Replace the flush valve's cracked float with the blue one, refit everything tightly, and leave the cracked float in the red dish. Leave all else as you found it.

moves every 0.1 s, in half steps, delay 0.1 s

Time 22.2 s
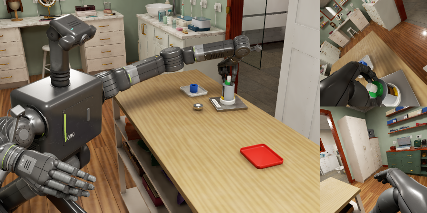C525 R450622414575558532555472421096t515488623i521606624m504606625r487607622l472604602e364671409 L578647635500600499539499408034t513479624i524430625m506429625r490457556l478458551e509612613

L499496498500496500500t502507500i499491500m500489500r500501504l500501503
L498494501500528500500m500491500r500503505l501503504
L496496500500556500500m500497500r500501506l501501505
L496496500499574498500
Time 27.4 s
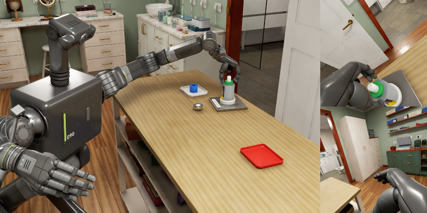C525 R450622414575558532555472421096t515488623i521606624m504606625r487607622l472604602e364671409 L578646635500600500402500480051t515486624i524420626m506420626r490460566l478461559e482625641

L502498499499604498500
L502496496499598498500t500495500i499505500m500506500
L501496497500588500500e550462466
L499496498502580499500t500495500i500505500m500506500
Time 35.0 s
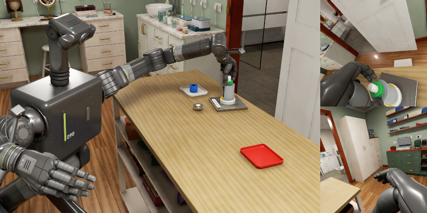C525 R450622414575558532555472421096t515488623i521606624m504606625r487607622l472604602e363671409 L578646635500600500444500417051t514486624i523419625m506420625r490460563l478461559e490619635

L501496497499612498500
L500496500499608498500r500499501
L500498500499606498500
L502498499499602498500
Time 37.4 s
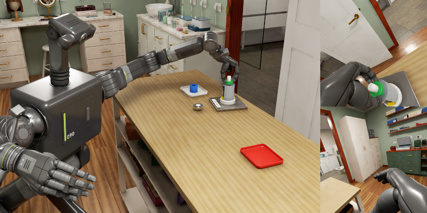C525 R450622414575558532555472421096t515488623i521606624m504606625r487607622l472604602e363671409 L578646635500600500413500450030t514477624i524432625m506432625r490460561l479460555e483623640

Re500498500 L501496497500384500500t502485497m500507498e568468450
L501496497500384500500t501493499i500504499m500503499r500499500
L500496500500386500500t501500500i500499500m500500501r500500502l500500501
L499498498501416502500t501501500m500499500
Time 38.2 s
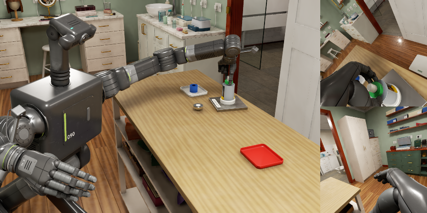C525 R450622414575558532555472421096t515488623i521606624m504606625r487607622l472604602e363671409 L578646634500600499489499401035t514479624i524429626m506429625r491460561l479460555e502616624

L496498500499614498500t501506500m500491500
L499498498499616498500m500494500
L499498498499616498500r500500502l500500502
L499498498499612498500
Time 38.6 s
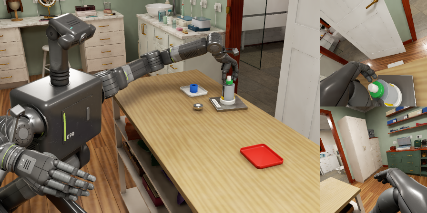C525 R450622414575558532555472421096t515488623i521606624m504606625r487607622l472604602e363671409 L578646635500600500420499440050t515486624i524420626m506420625r491460562l478460556e487622638

L499498498499608498500r500500502l500500502
L501496497499608498500r500500502
L502496499499606498500
L502498499499600498500t500495500i499505500m500504500l501501501
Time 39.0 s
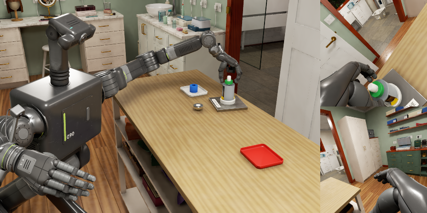C525 R450622414575558532555472421096t515488623i521606624m504606625r487607622l472604602e363671409 L578646635499600500401500514051t515486624i524420626m506420625r491460565l478460559e481624641

L501498497501590497500m500505500
Re500502500 L499498498501582497500t500495500i500505500m500505500e559466455
L499498498502566499500t500496500i500506500m501505500
L499492498502536499500t500496500i500505500m501505500
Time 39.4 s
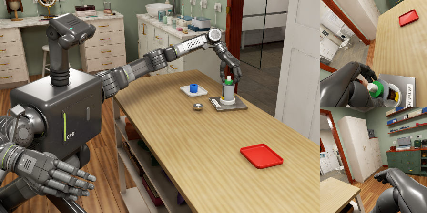C525 R450622414575558532555472421096t515488623i521606624m504606625r487607622l472604602e363671409 L578646635500600499428501570041t515481624i524425626m506425625r491460565l479461559e491619635

L499498498500512500500t500496500i500506500m500505500
L497498499500502500500t500501500i500506500m500505500
L499498498500488500500i500506500m500505500
L499498498501460502500i500501500m500505500
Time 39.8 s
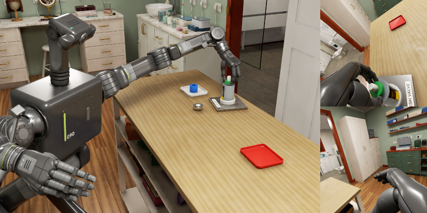C525 R450622414575558532555472421096t515488623i521606624m504606625r487607622l472604602e363671409 L578646634500600499435501576033t515480625i524431626m506431625r491460565l479461559e495616630

L498498501500436500500t500499500i500502500m500501500
L497498502500420500500t500492499i499504499m500502499
L497498502500406500500t501486498i499508498m499506498r499500497l500500498
L498498501500398500500t501482496i499510497m499509497
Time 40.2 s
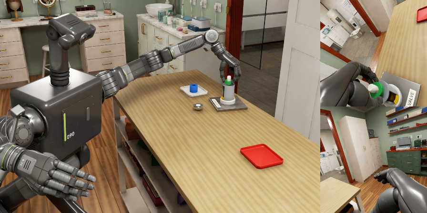C525 R450622414575558532555472421096t515488623i521606624m504606625r487607622l472604602e363671409 L578646634499600499408500539031t515478624i524433626m507431626r491460565l479461559e486622638

L498498501500394500500i499511497m499509496l501500497
L500498500500394500500t501483496i498512497m500511496r500500497l501499497
L499498498502390499500t501484496
L497498499500386500500r500500497l500500498
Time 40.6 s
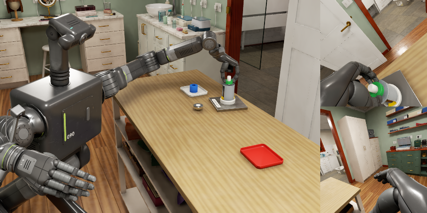C525 R450622414575558532555472421096t515488623i521606624m504606625r487607622l472604602e363671409 L578646634500600499406500465029t515477624i524434626m506432625r490460562l479460556e482624641

L497498499500384500500r500499497l500500498
Re500498500 L499498498501384502500t501487497i499509497m499508497r500500498e570466446
L499498498501384502500t500495499i499503499m500503499r500500501l500499500
L498498497501388502500t501500500i500499500m500499500l500500501
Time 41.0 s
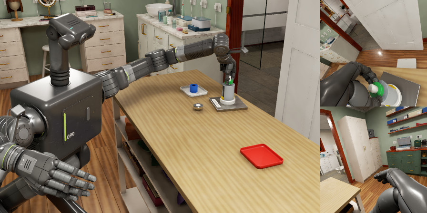C525 R450622414575558532555472421096t515488623i521606624m504606625r487607622l472604602e363671409 L578646635501600499463500407029t515477624i524434626m506432625r490460559l479460554e492619633

L498498497501426502500t500501500i500498500m500498500
L498496497500476500500t500501500i500498500m500498500l501500501
L497496499500536500500t500502500i500498500m500498500
L497498499500584500500t500505500i499494500m500495500r500500501
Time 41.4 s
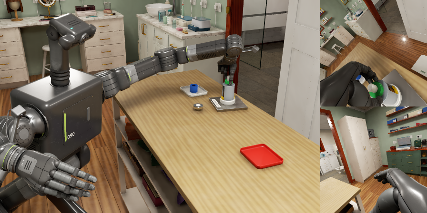C525 R450622414575558532555472421096t515488623i521606624m504606625r487607622l472604602e363671409 L578646635500600500502500400033t515478624i525431626m507429626r490460561l479460555e503615623

L497498499499610498500t500509500i499488500m500490500r500500502l500500502
L497496499497616499500t500507500i499490500m500492500l500501503
L499496498500618500500t500504500i500495500r500500502
L499496498499616498500r500500502l500501502
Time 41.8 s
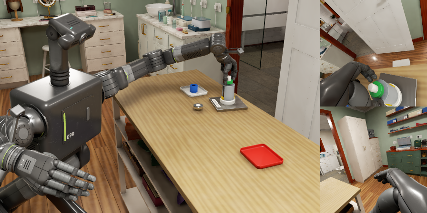C525 R450622414575558532555472421096t515488623i521606624m504606625r487607622l472604602e363671409 L578646635499600499432499427051t515486624i523420626m507420626r490460563l479460557e490621635

L499498498499612498500r500500502l500500502
L500496500499608498500r500500502
L502496499499608498500r500500502
L502496499499606498500
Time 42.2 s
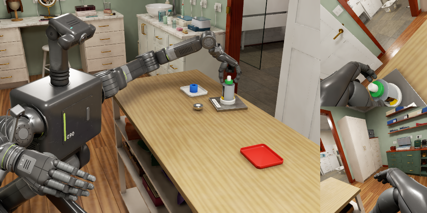C525 R450622414575558532555472421096t515488623i521606624m504606625r487607622l472604602e363671409 L578646635499600500400499498052t515487624i524420626m507420626r490460565l478461559e481624641

L501496497498600497500t500495500i500506500m500506500
L501498497498588497500
Re500500500 L501498497501580497500t500495500i500506500e562464451
L501498497502562499500t500496500i500507500m500506500
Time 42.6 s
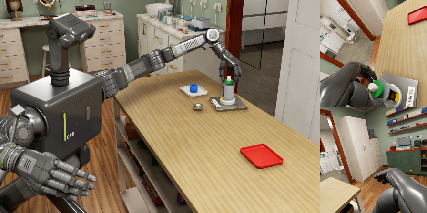C525 R450622414575558532555472421096t515488623i521606624m504606625r487607622l472604602e363671409 L578646635500600499421501562043t515483624i524425626m507425626r490460566l478461560e488621637

L499492498502530499500t500496500i500507500m500506500
Lt500496500i500507500m500506500
Lt500496500i500507500m500506500
Lt500496500i500502499m500506500
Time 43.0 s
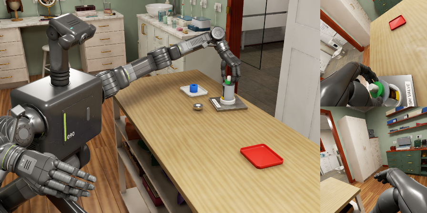C525 R450622414575558532555472421096t515488623i521606624m504606625r487607622l472604602e363671409 L578646634500600499436501577033t515479624i524432626m507431626r490460566l478461560e495616630

L500498500500484500500i499505499m500502499
L498498501500454500500t501490498i499507498m499505498r500499498l501500498
L498498501500432500500t502483496i498510498m499507497r500500497
L498498501500418500500l501500497
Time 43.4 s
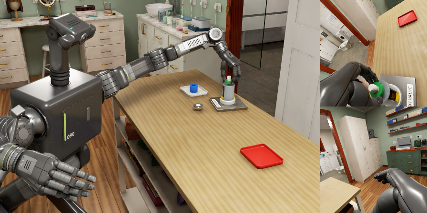C525 R450622414575558532555472421096t515488623i521606624m504606625r487607622l472604602e363671409 L578646634500600500425500567031t515479625i524433626m507433626r490460566l479461559e491619634

L497498499500406500500t502484496i498510497m500508497r500500497
L497498499500398500500r500500497l500500498
L499498498500394500500i499511497r500500497l500500498
L499498498500392500500r500500497l500500498
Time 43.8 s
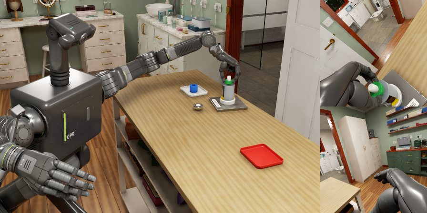C525 R450622414575558532555472421096t515488623i521606624m504606625r487607622l472604602e363671409 L578646635500600500400500499029t515477624i524433626m506433626r490460561l479461556e481624641

L499498498500390500500
L499498498500386500500r500499497l500499498
L499498498499384503500e565472454
L498498497499384503500t501489498i498507498m500506498r500500499
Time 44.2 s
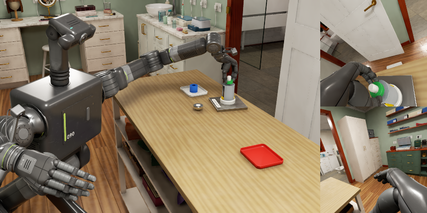C525 R450622414575558532555472421096t515488623i521606624m504606625r487607622l472604602e363671409 L578646635501600499424500435029t515477624i525433626m506433625r491460559l479460554e486622638

Re498500501 L500498496501382502500t500496500i500502500m500501500r500501501l500501501e578462429
L500498496501394502500t500501500i500499500m500499500
L500496496501434502500t501501500i500498500m500498500r500500501
L498498497498488501500t501502500i500498500m500498500
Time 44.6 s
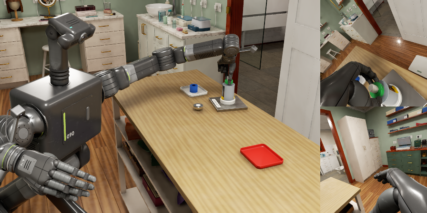C525 R450622414575558532555472421096t515488623i521606624m504606625r487607622l472604602e363671410 L578646635501600500502500400032t514478624i525432626m507431626r491460559l478461554e501615625

L497496499498548501500t501503500i500498500m500499500
L497496499500592500500t500506500i500492500m500494500r500500502l500500501
L497498499500610500500t500508500i499488499m500489499r500500503l500500503
L497498499500614500500t500505500i499491499m500492499r500500504l501500504
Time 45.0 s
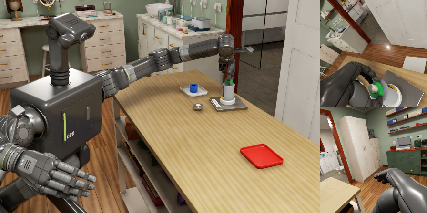C525 R450622414575558532555472421096t515488623i521606624m504606625r487607622l472604602e363671409 L578646635500600500462500407041t515482624i525427626m507426626r491460560l478461554e497617629

L499498498499616498500r499499503
L499498498499616498500r499499503
L499498498499612498500r500500502l500500502
L499498498499608498500r500500502
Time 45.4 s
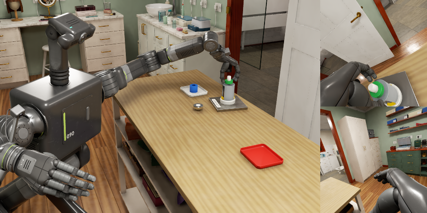C525 R450622414575558532555472421096t515488623i521606624m504606625r487607622l472604602e363671409 L578646635500600500407500464051t515486624i524420625m507420625r490460564l479461558e483623640

L502496499499606498500
L502496499499604498500t500499500i500501500m500501500
L501496497499596498500t500495500i500505500m500505500
L501498497499584498500
